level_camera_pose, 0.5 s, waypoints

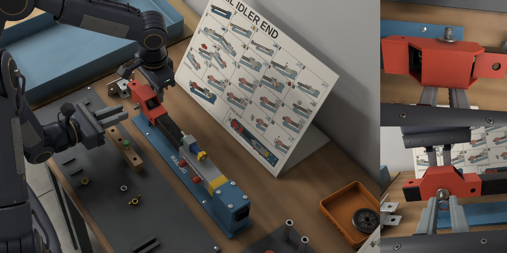R -173 1120 951, 82 14 55, 56 0 -83, 16. L -87 1128 1013, 0 100 0, -57 0 82, 13. Base. Camera 1206, 0 78 63, 100 0 0
R457780488582514555556500417016 L478782503500600500443500582013 B500500500

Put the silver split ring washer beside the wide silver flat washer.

R461782492582502557557500418000 L478782503500600500443500582000
